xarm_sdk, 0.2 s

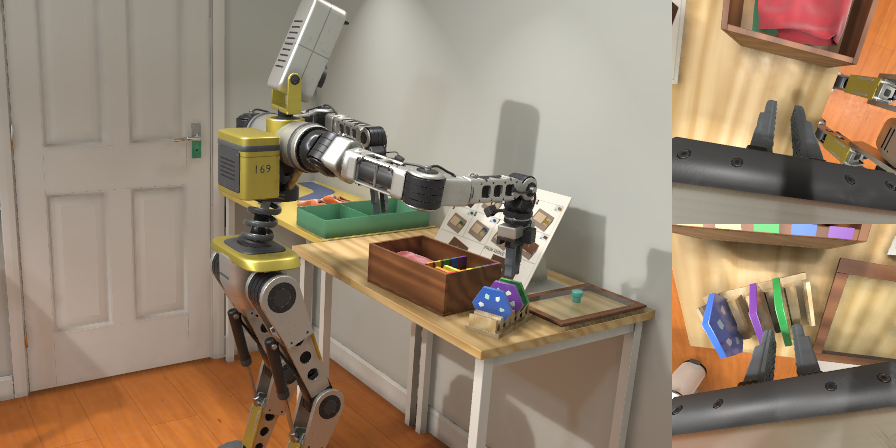R 400 -516 128, 0 0 -100, 94 34 0, 20. L 338 -38 182, 0 -26 -97, -100 -6 1, 18. Base. Camera -922 -1793 686, 52 82 -25, 85 -53 4
right.set_servo_cartesian([399.8, -516.3, 127.8, -179.9, -0.1, 110.1])
right.set_gripper_position(158)
left.set_servo_cartesian([338.2, -37.8, 182.4, 179.4, -14.9, -86.6])
left.set_gripper_position(139)
base.move(0.0, 0.0, 0.0)

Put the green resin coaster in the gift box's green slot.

right.set_servo_cartesian([399.8, -516.3, 105.8, -180.0, -0.1, 110.2])
base.move(0.1, 0.0, 0.0)
